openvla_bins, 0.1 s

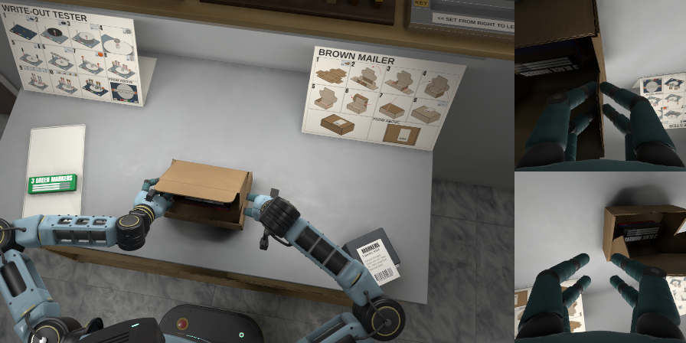R 18 90 1162, -13 -3 99, -97 -20 -13, 29, tips 19 -22 131, 19 23 131, -19 22 131, -19 -22 131. L -265 45 1272, 18 -46 87, -95 -31 3, 0, tips 19 6 130, 19 -9 131, -19 -6 131, -19 9 131. Base. Camera 2165, -2 -33 -94

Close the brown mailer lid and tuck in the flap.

127 125 123 110 104 147 65 128 128 128 128 128 128 128 128 128 128 128 128 128 128 128 128 128 128 0 128 128 128 128 128 128 128 128 128 128 128 128 128 128 128
